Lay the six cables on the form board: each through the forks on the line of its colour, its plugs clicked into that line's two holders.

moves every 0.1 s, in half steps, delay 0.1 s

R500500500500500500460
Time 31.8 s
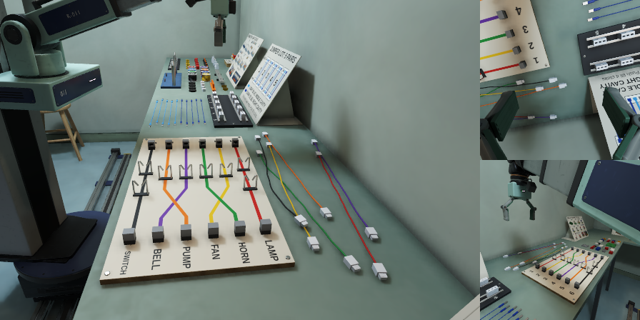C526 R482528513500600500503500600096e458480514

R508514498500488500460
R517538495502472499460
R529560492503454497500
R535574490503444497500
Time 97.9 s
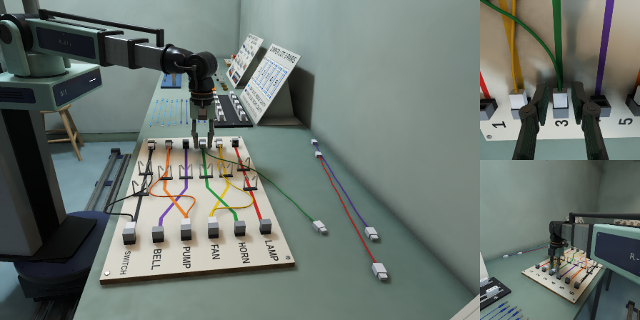C526 R472594468500600500401500483028e449536476

R537434456500494500500
R567450423500492500500
R593474395500492500500
R602490382500492500500
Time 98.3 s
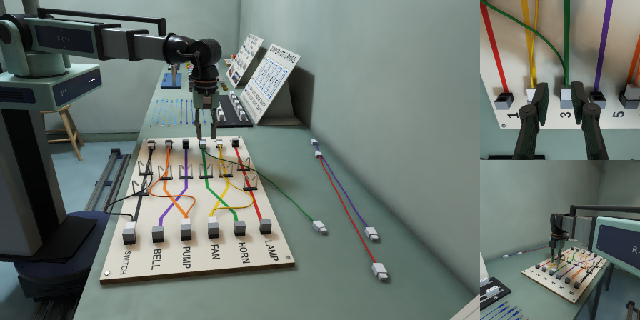C526 R477585462500600500402500480028e454528471

R603498379500492500500
R605500379500490500500
R605500379500490500500
R605500379498490501500
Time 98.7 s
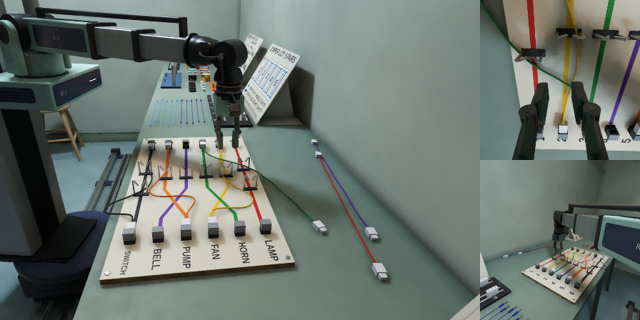C526 R494583442500600501403500475028e472526452

R605500379498492499500
R605500381498492499500
R605500381499492498500
R603500379500490500500
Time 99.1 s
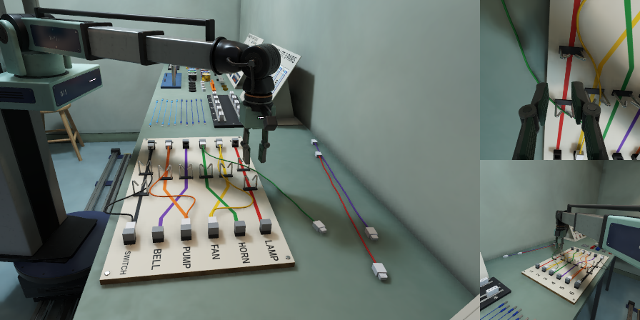C526 R512583421500600500405500470028e490526433

R603502379500490500500
R603506381500490500500
R599518387499492498500
R591532397499492498500
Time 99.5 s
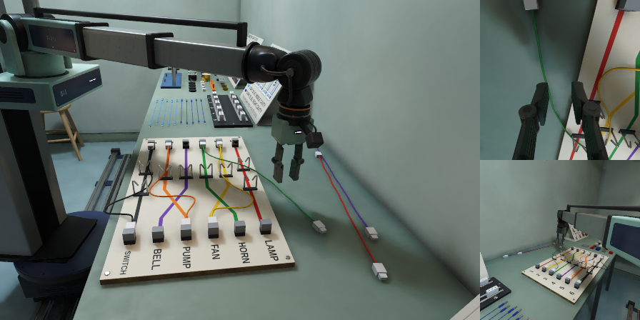C526 R529584400500600501406500465028e508527413

R571538420
R548534443498496501500
R525522470
hold
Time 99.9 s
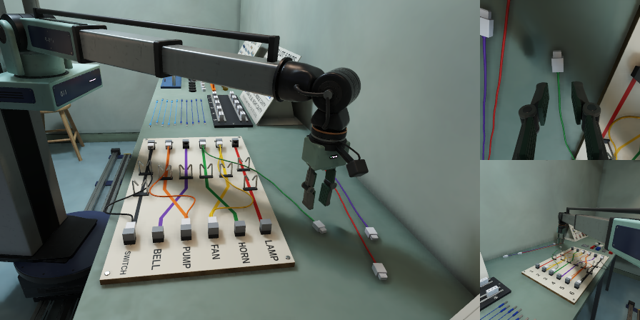C526 R542589385500600501408500461028e521532398

hold
R500500500
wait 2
R500524500
R500548500500502500500
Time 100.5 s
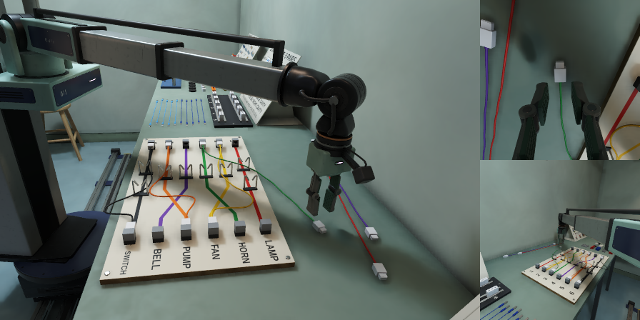C526 R543591384500600500408500461028e522533397

R500560500
R502552499
R500530500
R500516500
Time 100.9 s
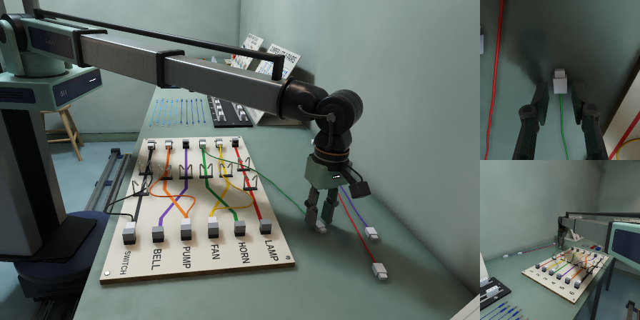C526 R543599384500600500408500462028e522540397

hold
hold
hold
R500500500500502500472
hold
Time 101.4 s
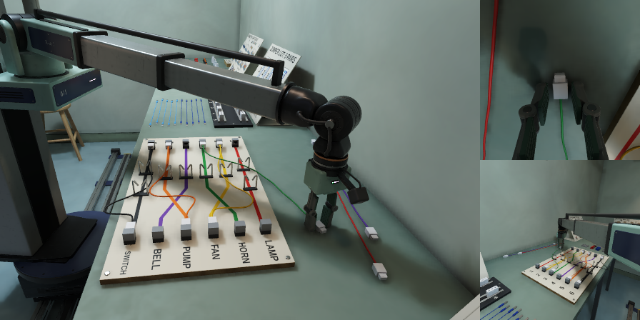C526 R543601384500600500408500462028e522542397

hold
hold
hold
hold
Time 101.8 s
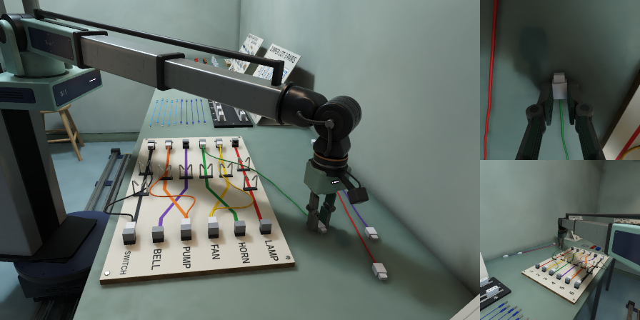C526 R543601384500600500407500463016e522542397

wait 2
R499466502
R497430503
R493392506
R491374507500502500500
R490366507
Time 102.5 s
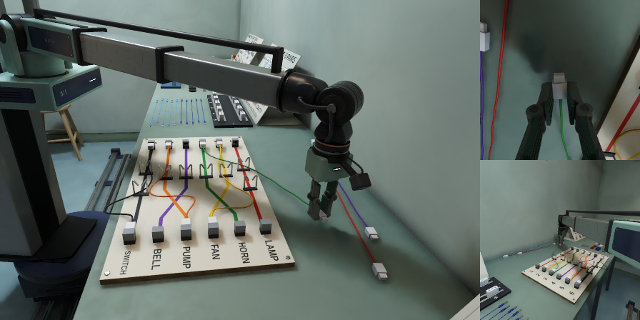C526 R543589384500600500407500463016e521529398

R487362506500504500500
R485364506
R482368501
R462390482502506499500
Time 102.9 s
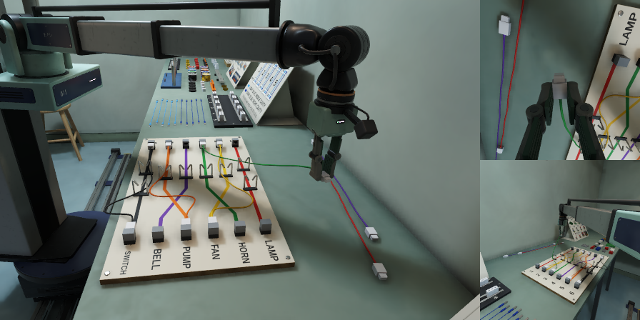C526 R540566385500600500407500464016e519508399

R436420458502510499500
R410456438502514499500
R393480431500514500500
R385494431500514500500
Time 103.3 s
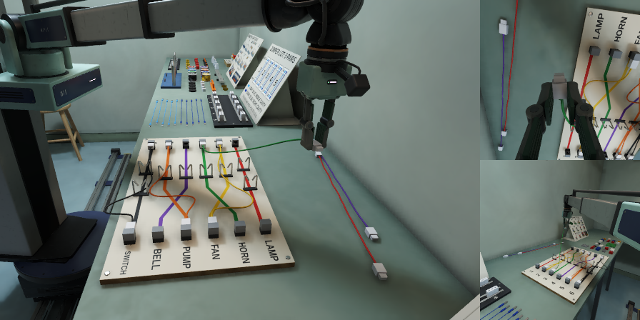C526 R529552379501600501405501470016e506498391

R379500432498514501500
R377502439501516502500
R374506444501516502500
R381526446501514502500
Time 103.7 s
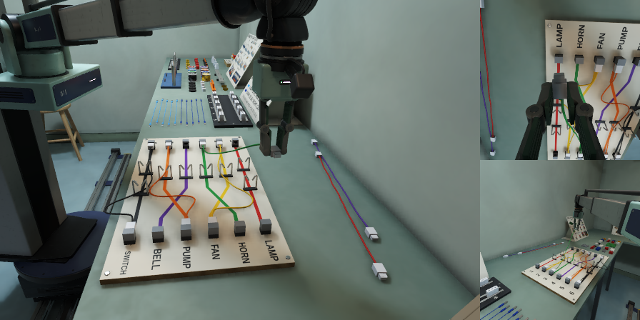C526 R511552369501600500403501477016e492498385

R395552447
R428586452498504501500
R460610455
R487624462
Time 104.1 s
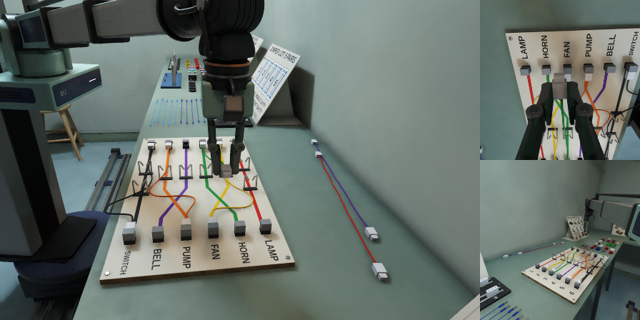C526 R492562360500600500401500483016e474509376

R501628475
R513608515
R521582560
R529550602
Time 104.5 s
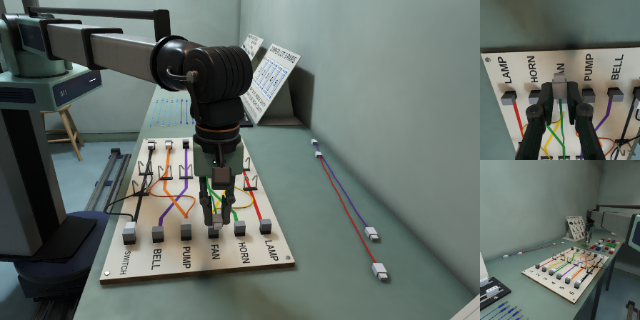C526 R492580356500600500401500483016e474524374

R532532620
R532528622
R529534608
R519540567
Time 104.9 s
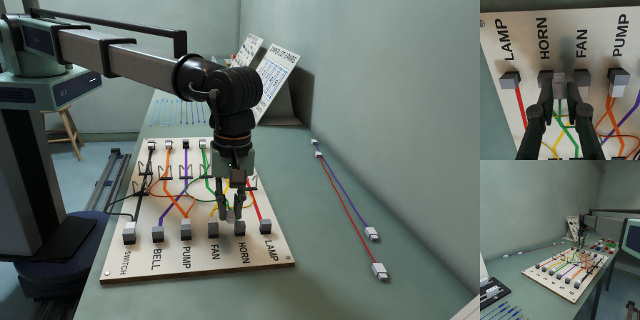C526 R497588374500600499401500483016e478530391

R511542526
R504528499
R502514493
hold
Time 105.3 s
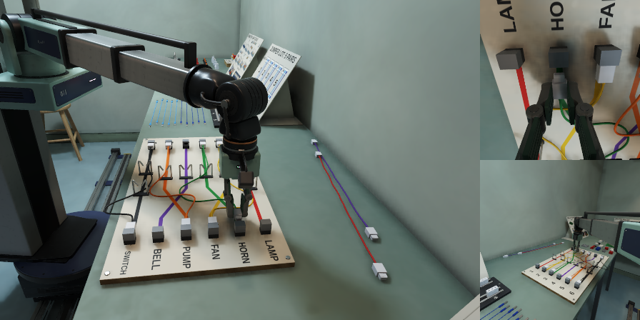C526 R500594382500600500401500483016e481536398

hold
hold
R499500498
R500500494
R501500487
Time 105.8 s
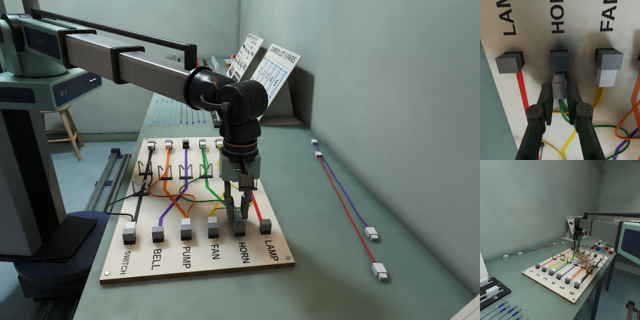C526 R500595381500600500401500483016e481536397

R501500483
R503500480
R504500478
R505500474
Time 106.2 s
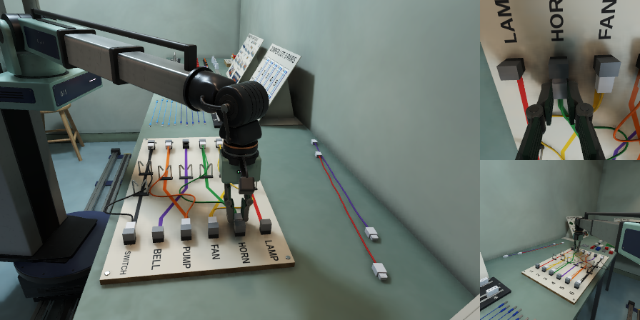C526 R500595379500600500401500483016e481536395

R506502471
hold
hold
R503502495
